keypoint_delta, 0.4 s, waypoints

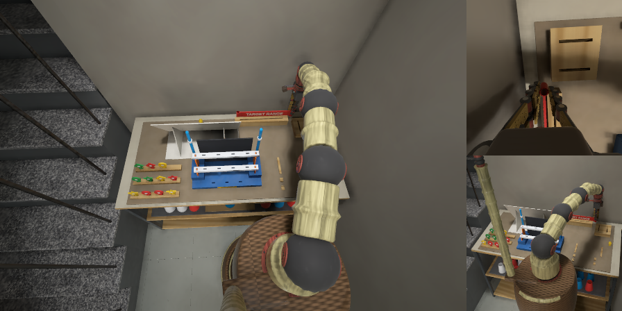R 348 943 820, 1 100 0, 4 0 -100, 19. Base. Camera 1036, 0 88 48, 100 0 0

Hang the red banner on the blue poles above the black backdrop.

R501456499500501493500500503
